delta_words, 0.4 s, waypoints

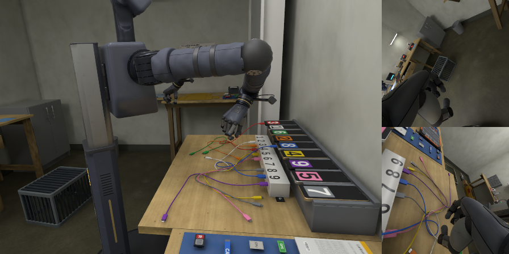R 153 318 902, -14 98 11, -64 -1 -77, 7, tips 17 32 106, 18 63 108, 6 44 75, -10 40 66, -21 39 59. L -144 285 1529, -13 98 -15, 74 0 -67, 7, tips 18 -32 107, 18 -62 108, 7 -44 74, -10 -40 66, -21 -39 59. Base. Camera 432, -1 28 96, 100 5 0

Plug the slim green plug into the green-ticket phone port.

R left 52 down 20 away 62 cw 29 close 1t500499500i500500500m500500499r500500500l500500500 L right 0 close 1t500500500i500500500m500500500r500500499l500500499 B500500500
